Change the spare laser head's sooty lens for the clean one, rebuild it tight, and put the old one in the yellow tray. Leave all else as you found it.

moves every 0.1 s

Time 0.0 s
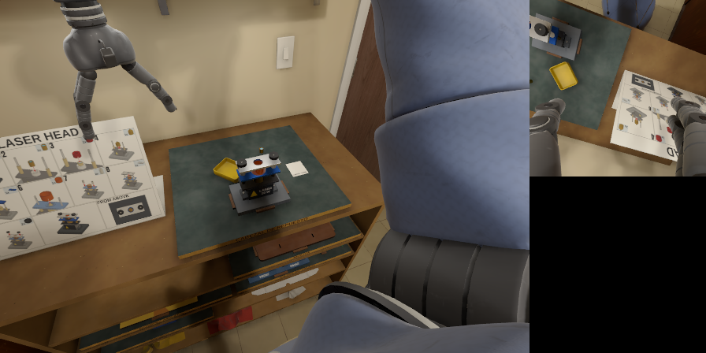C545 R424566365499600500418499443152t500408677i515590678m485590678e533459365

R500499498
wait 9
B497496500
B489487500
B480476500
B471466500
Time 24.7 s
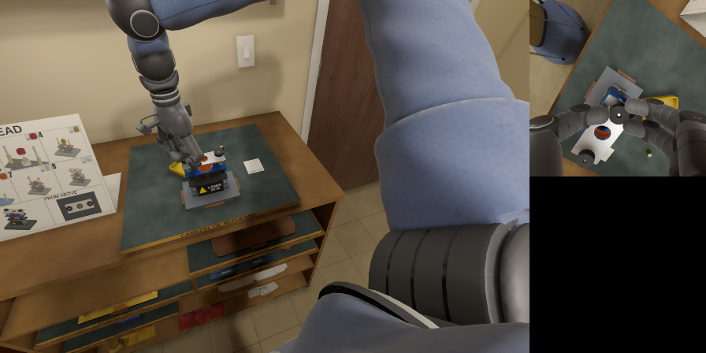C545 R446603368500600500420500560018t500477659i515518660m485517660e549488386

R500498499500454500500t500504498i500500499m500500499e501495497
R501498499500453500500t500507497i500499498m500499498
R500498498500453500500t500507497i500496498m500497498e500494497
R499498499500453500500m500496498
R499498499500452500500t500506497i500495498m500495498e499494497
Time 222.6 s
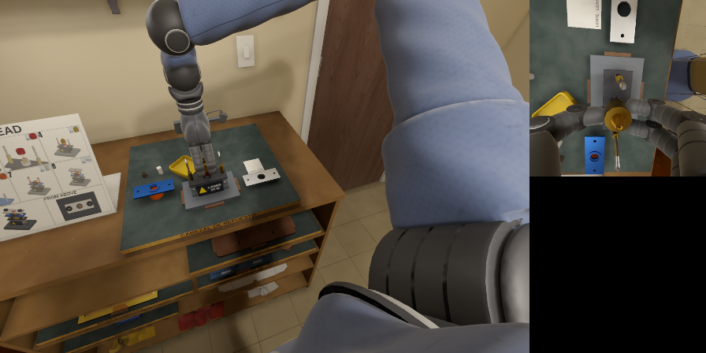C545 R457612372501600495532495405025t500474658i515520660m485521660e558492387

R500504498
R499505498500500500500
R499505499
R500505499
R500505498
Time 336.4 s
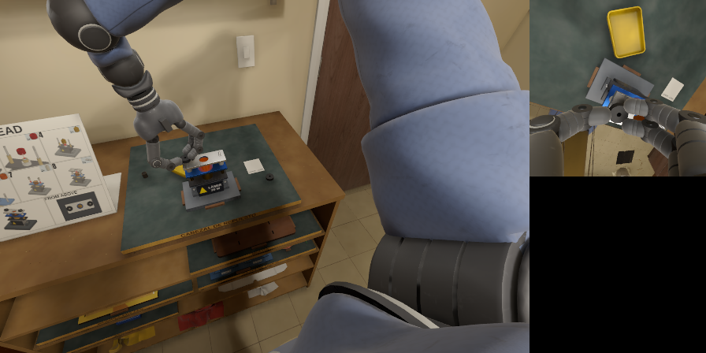C545 R446602368522597507577479561015t500480659i515517660m485517660e525470373

R500501498500553500500e506522515
R500501498499553500500
R500501498499552500500
R500501498500551500500e523526519
R500500498500550500500
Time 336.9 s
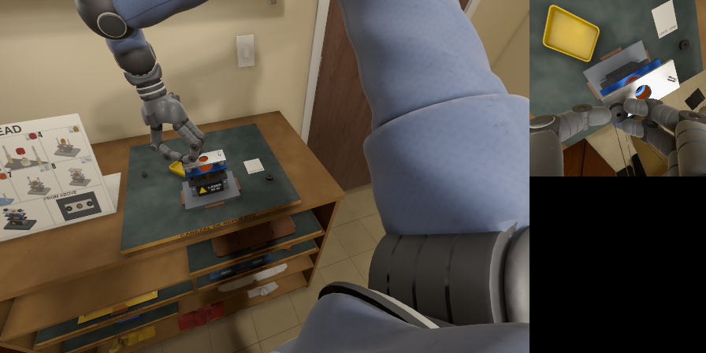C545 R446602368518597486594479472015t500480659i515517659m485516660e533481381

R500500498499550500500
R500500498499548500500e535528515
R500500498500547500500
R500500498500546500500
R500500498500546501500e538524509
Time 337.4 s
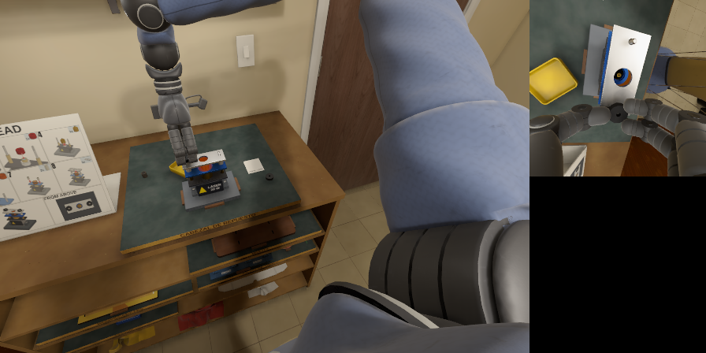C545 R446602368500597477538479410015t500479659i515517659m485516660e551494388

R500500498500546501500
R500500498500546500500
R500500498499546500500e530520504
R500501498499545500500
R500501498500545500500
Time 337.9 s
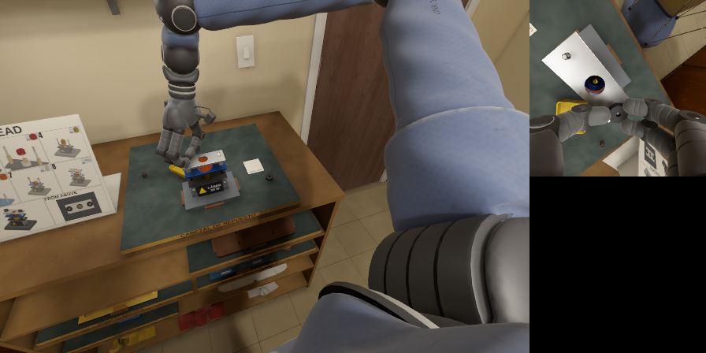C545 R446603368483597483464478409014t500479659i515516659m485516660e567504390

R500500498500544500500e517509500
R500500498500543501500
R500501498500544500500
R500501498500544500500e498499500
R500500498500543500500
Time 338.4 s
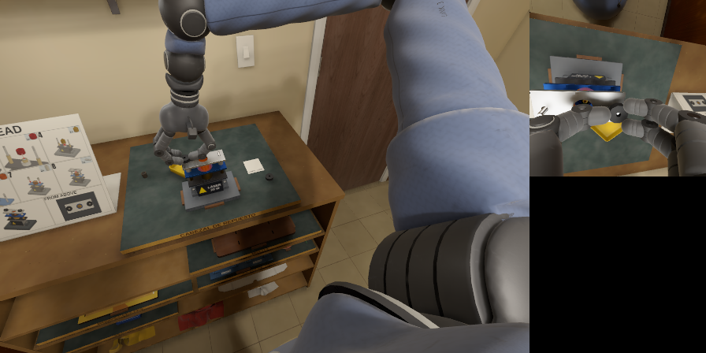C545 R446602368476597502407477471015t500479659i515517659m485516660e570505390

R500500498500542500500
R500500498500542500500e481492500
R499500498500542500500
R500500498500540500500
R500500499500529500500e480493498
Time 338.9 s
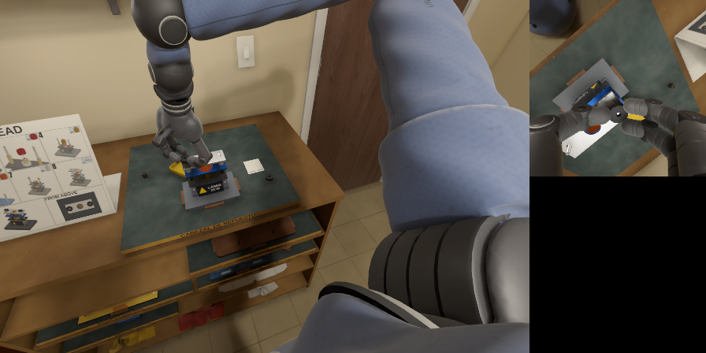C545 R446602368482597516410477537015t500479659i515517660m485516660e560501390

R500500499500516499500
R500500499500509499500
R500500499500507500500e495495498
R500500499501507500500
R500500499501507500500e496491496
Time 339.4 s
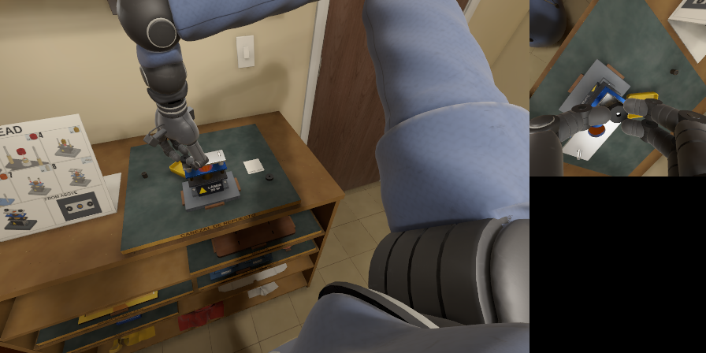C545 R446602368486597520420477556015t500479659i515517659m485516660e554496389

R500500499500507500500e497490495
R500500499500507500500e496491496
R500500499500507499500e495491497
R500500499500507500500e494491495
R500500499500507500500e496492496
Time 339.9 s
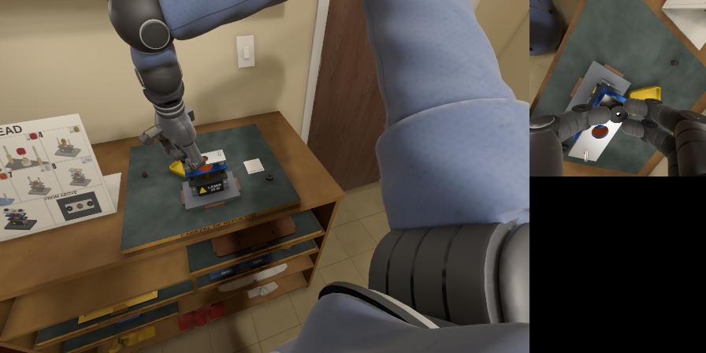C545 R446602368489597522428477566015t500479659i515517659m485516660e551489386

R500500499500507500500e496492496
R499500498500507500500e496509504
R499500499500506500500e497537517
R500500500499506500500i500495498e499551522
Rt500506497e500536515
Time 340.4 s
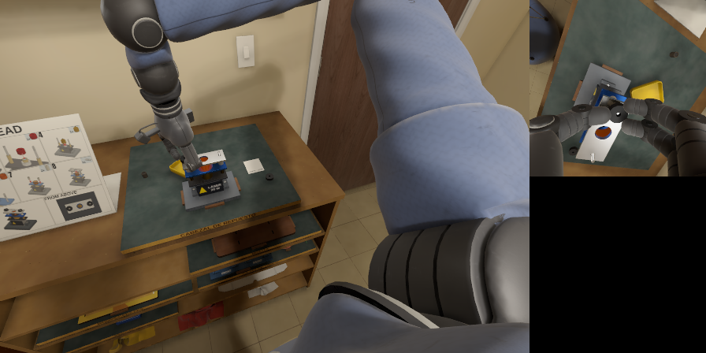C545 R446602368491597522437478574014t500479659i515517660m485516660e549498390

R500500500
hold
hold
Rt500504499i500496499m500496498
R500500499t500501500i500499500m500499500
R500500499500499499500t500499500i500501500m500501500e502498499
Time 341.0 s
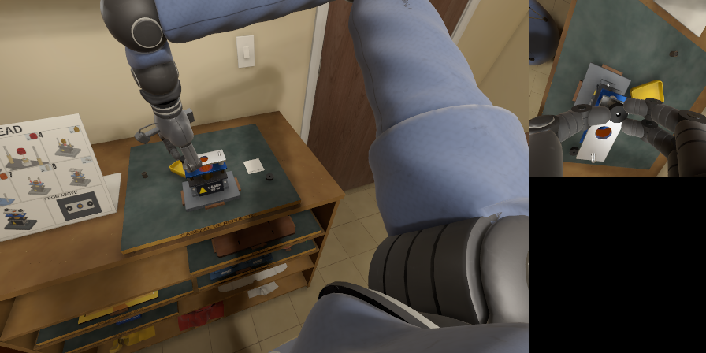C545 R446602368492597522437478574015t500479659i515517660m485516660e549501391

R500500499500495499500t500498500i500502500m500502500e505491496
R500500499498481499500t500496500i500504500m500504500e516478490
R500499499497466498500t500495500i500506500m500506500e525474488
R501498499496459497500i500506500m500507500e526489494
R500498499496458497500t500499500i500504500
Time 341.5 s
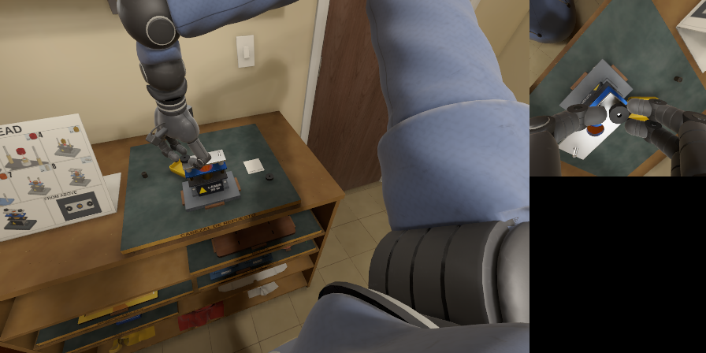C545 R446603368488598516414482548024t500474659i515522660m485521660e556492387

R499499500496458496500e514507502
R499499500497457495500t500501500
R499498499498456495500m500500501e499500500
R500499498499456495500
R499499498501455495500m500499500e488493497
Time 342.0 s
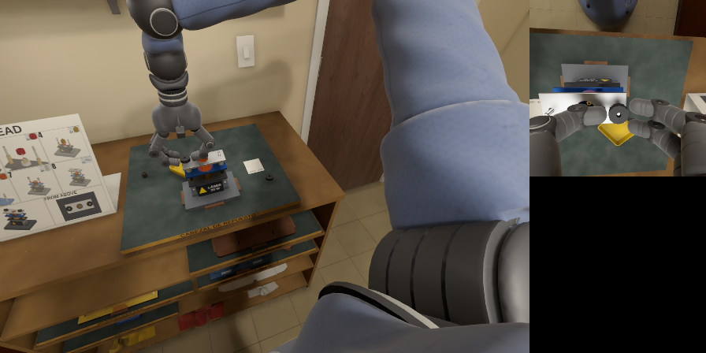C545 R446603368491600500407491463028t500474659i515524660m485525660e557492387

R499499499501455495500
R499498499502453495500e484488495
R499498499503452496500
R499498498502452498500e490490495
R500499498501453499500
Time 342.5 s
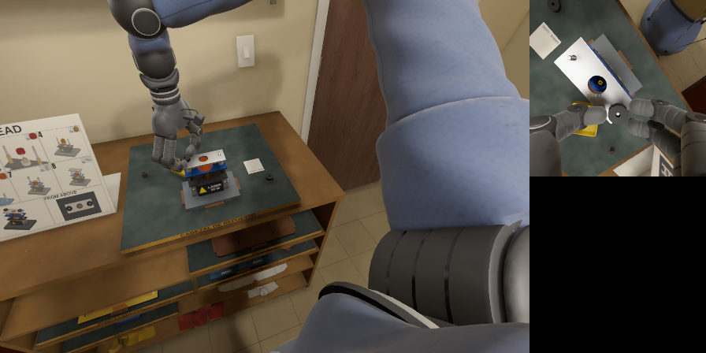C545 R446603368499600499469499405027t500474659i515524660m485524660e550486384

R500498499501452500500e498494497
R500499499501452500500
R499499499500452500500e499494497
R499499498500453500500
R499498498501452500500e499493496
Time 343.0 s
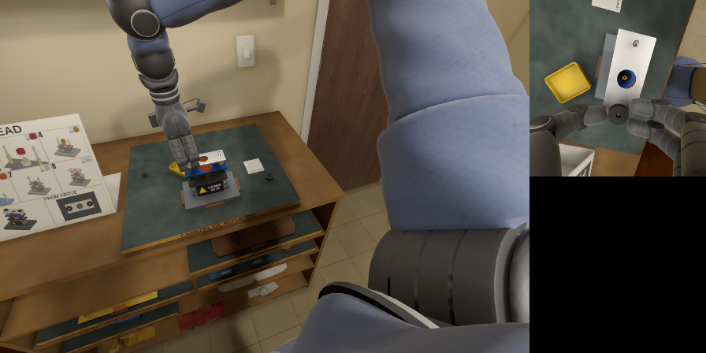C545 R446603368499600500555500417027t500474659i515524660m485524660e548482382

R499498498501451500500
R499498498500452500500e499494496
R500499498500453500500
R500499498500452500500e500493496
R500499498500452500500
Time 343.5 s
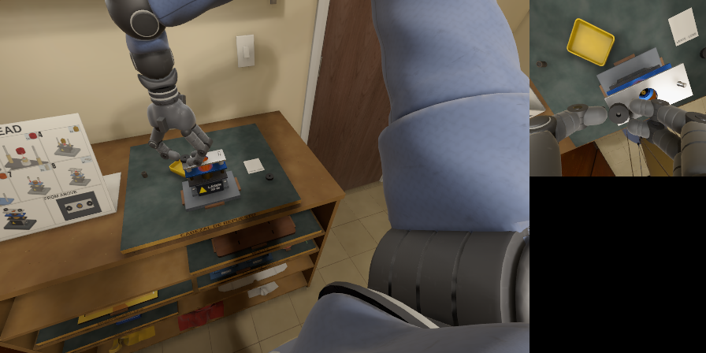C545 R446603368499600500600501493027t500474659i515524660m485524660e547477379

R500499498500453500500e499493496
R500499498500452500500
R500498498500452500500
R500498498500451500500e499493495
R500499499500452500500
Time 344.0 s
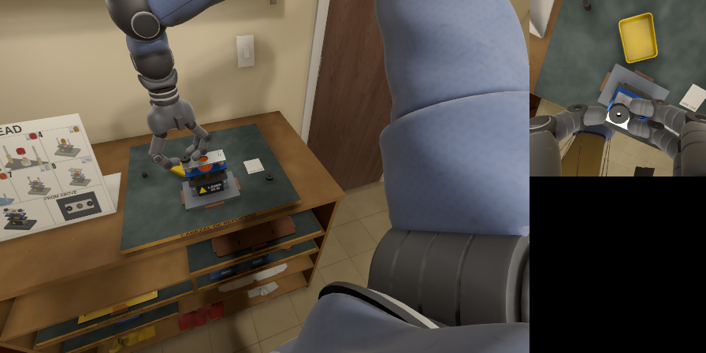C545 R446603368500600500567501574027t500474659i515524660m485524660e546472376

R500499499500452500500e499492495
R500498498500452501500
R500498498500452500500
R500499498500455500500e497493495
R500499499500470500500
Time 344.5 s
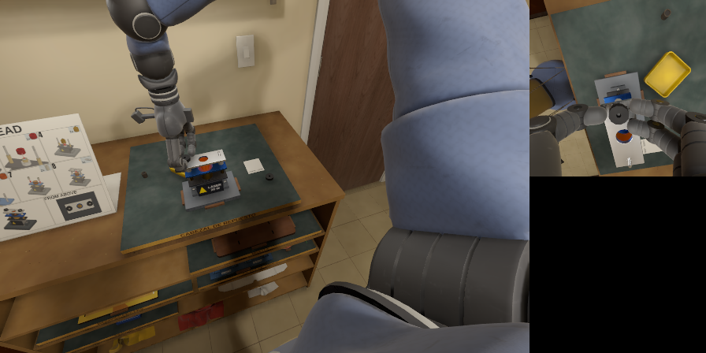C545 R446603368499600500485500599027t500474659i515524660m485524660e545468373

hold
hold
hold
R499499498t500505500i500495500m500495500
R499499498501501500500
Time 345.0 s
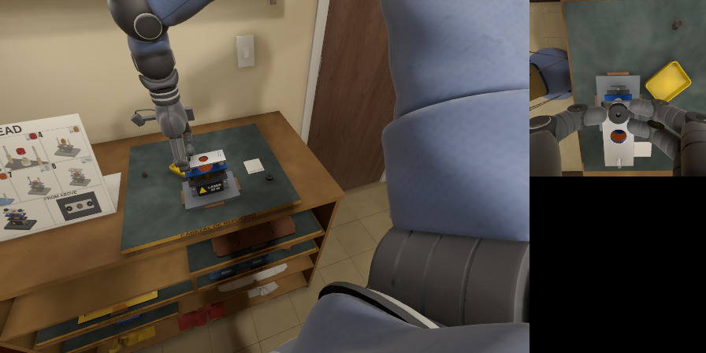C545 R446603368500600500475500597027t500474659i515524660m485524660e545467372

R499498498501502500500m500495500
R500498498500505500500t500498500i500495500m500495500e503507505
R500499499500521500500m500500499e508522516
R500499499500538500500t500500499i500501500m500499499
R499500499500546500500t500504498i500499499m500497498
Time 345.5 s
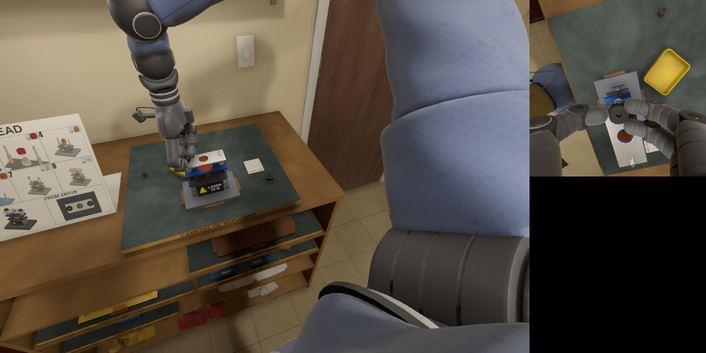C545 R446603368499600500506500600020t500476659i515518660m485519660e547473376

R499499498500548500500t500506497i500498498m500496498
R499498498500548500500t500507497i500495498m500494498e503511507
R499498499500548500500
R499498499500548500500t500506498i500495498e502510506
R500499499500548500500t500506498m500495498
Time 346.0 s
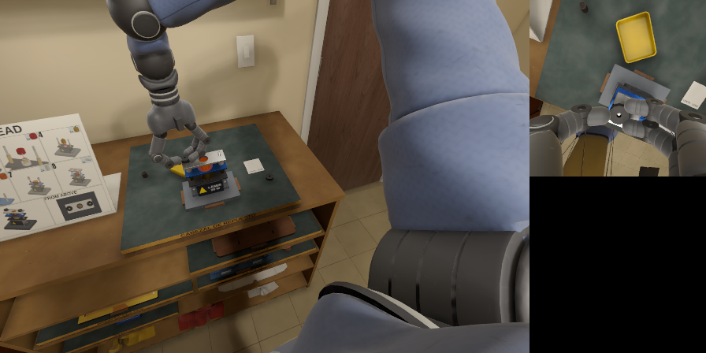C545 R446603368499600500582501557016t500479658i515518659m485517659e548478380

R500499499500548500500i500495498e502509505
R500499499500548500500
R500499499500548500500
R500499499500548500500e499502501
R500499499500546499500
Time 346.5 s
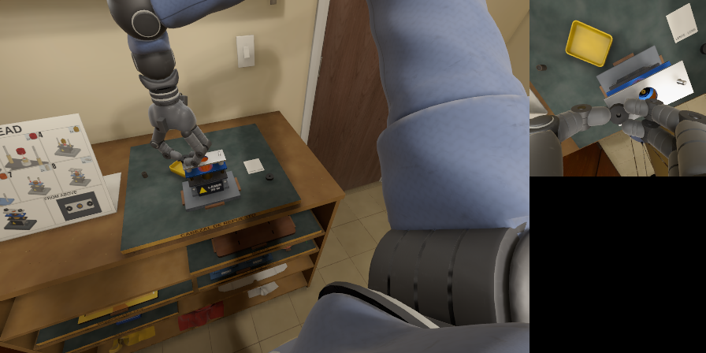C545 R446603368499600500596501471015t500479658i515517659m485516659e548481382

R500498498500545499500e501503502
R500499498500546500500
R500499498500546500500e502508504
R500499498500547500500
R500499498500548500500
